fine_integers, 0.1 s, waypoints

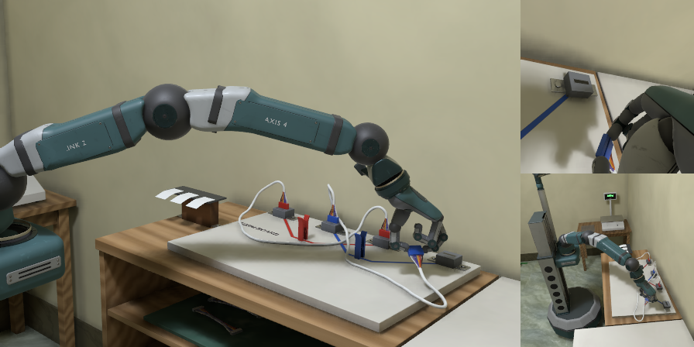R 522 -621 67, -3 3 -100, 59 -81 -4, 13, tips 17 27 106, 17 66 108, 7 45 63. Base. Camera -618 -1063 505, 80 56 -24, 58 -82 2
52175,-62102,6732,-29511,-9588,287,1338,1720,2713,10644,1726,6619,10821,654,4483,6275,0,0,0

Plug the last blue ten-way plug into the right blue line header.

50188,-61979,7240,-29182,-5970,-1135,0,1778,3095,10428,1806,6102,10606,655,4486,6266,-7,0,5
